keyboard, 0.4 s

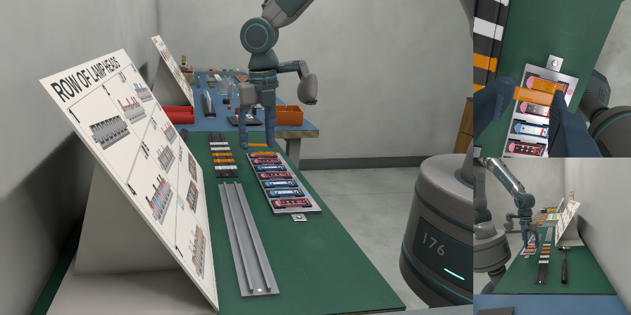R 81 262 806, 12 99 3, 98 -12 16, 48. Base. Camera 310, 1 35 94, 100 -2 0

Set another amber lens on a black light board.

> d18 f13 s23 x2
